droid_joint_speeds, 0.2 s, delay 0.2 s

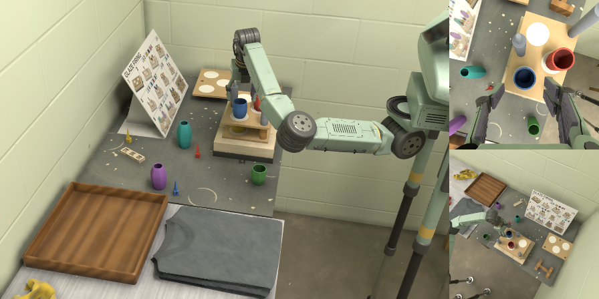R joints -31 99 67 88 79 99 11, 754 -176 233, 7 -23 -97, -96 -30 0, 73. Torso joints 619. Base. Camera 550 1412 1158, 13 -80 -59, -98 -18 3

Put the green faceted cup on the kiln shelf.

[-0.66, -0.08, -0.01, 0.42, -0.12, -0.06, 0.20, 0.39, -0.002, 0.000, 0.000, 0.00]
